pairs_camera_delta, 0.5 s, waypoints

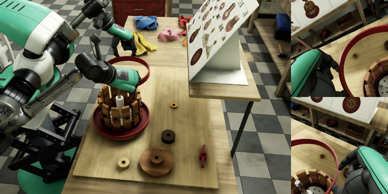R -63 -43 870, -4 32 95, 99 -7 7, 19, tips 11 23 123, 14 73 125, 6 43 68, -10 40 60, -21 39 54. L -83 -166 1010, 2 81 59, -99 9 -9, 26, tips 10 -18 124, 14 -75 125, 6 -43 72, -10 -41 65, -21 -39 58. Base. Camera 826, -1 -75 -66

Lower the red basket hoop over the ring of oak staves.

R: position x=-33 y=+64 z=+40 rotation rx=-0.1 ry=-0.7 rz=-0.6 grip=+4 thumb thumb_x=+4 thumb_y=-3 thumb_z=+1 index index_x=+1 index_y=+1 index_z=+0 middle middle_x=+0 middle_y=+0 middle_z=+2 ring ring_x=+0 ring_y=+1 ring_z=+2 little little_x=+0 little_y=+0 little_z=+2 | L: position x=-32 y=+70 z=+34 rotation rx=-0.2 ry=+0.0 rz=+0.4 grip=-1 thumb thumb_x=+6 thumb_y=-1 thumb_z=+0 index index_x=+1 index_y=+1 index_z=+0 middle middle_x=+0 middle_y=+0 middle_z=+0 ring ring_x=+0 ring_y=+0 ring_z=+0 little little_x=+1 little_y=+0 little_z=-1 | base forward=+0 left=+0 turn_left=+0.0
